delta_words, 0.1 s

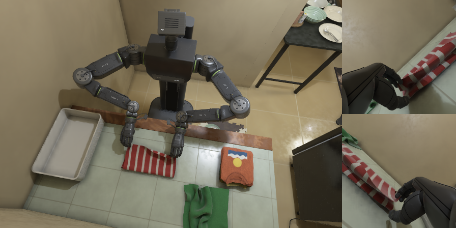R -205 1007 340, -8 85 -52, -12 -53 -84, 28, tips 13 19 105, 18 59 105, 3 59 105, -10 60 102, -23 62 92. L 34 1009 287, -12 85 -52, 20 53 82, 28, tips 13 -19 105, 18 -60 105, 4 -60 105, -11 -60 102, -23 -62 91. Base. Camera 1909, 2 89 46, 100 -2 0

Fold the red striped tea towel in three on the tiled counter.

R right 1 up 2 away 6 tipaway 1 close 1t500500499i500499499m500500500r500500500l500500500 L right 1 up 2 away 7 tipaway 1 open 1t500500500i501499500m500500500r500501500l500500500 B500500500
